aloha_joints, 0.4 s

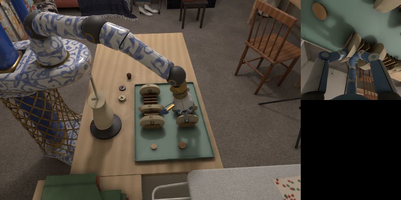R joints 34 72 12 47 -4 47 -118, 679 -314 76, 28 -1 -96, 4 100 0, 8, tips 0 -17 145, 6 8 142, -6 8 142. Torso joints 590. Base. Camera 475 -846 803, 5 66 -75, 100 -8 0
[0.595, 1.260, 0.201, 0.818, -0.068, 0.828, -2.051, 0.06, 0.000, -0.017, 0.145, 0.006, 0.008, 0.142, -0.006, 0.008, 0.142, 0.590, 0.000, 0.000, 0.000]

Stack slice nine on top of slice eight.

[0.598, 1.199, 0.203, 0.834, -0.065, 0.881, -2.035, 0.09, 0.000, 0.011, 0.129, -0.010, -0.011, 0.127, 0.011, -0.012, 0.126, 0.590, 0.000, 0.000, 0.000]
